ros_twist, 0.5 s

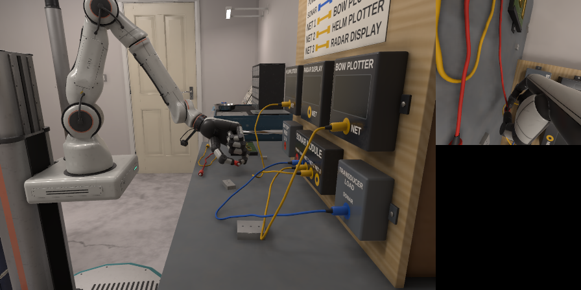R 558 -69 894, 27 -81 -52, 93 36 -8, 1, tips 24 49 154, 27 80 157, 9 62 90, -14 58 81, -31 59 73. Base. Camera 448 -959 1175, 5 97 -23, 100 -5 -1

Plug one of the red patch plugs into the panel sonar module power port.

twist: {linear: {x: 0.068, y: -0.076, z: 0.020}, angular: {x: -0.16, y: 0.07, z: 0.52}}
gripper: {position: 0.000}
thumb: {thumb_x: 0.000, thumb_y: 0.004, thumb_z: -0.002}
index: {index_x: 0.000, index_y: -0.004, index_z: -0.002}
middle: {middle_x: 0.000, middle_y: 0.002, middle_z: -0.001}
ring: {ring_x: 0.001, ring_y: 0.003, ring_z: -0.001}
little: {little_x: 0.000, little_y: 0.000, little_z: 0.000}
cmd_vel: {linear: {x: 0.000, y: 0.000}, angular: {z: 0.000}}
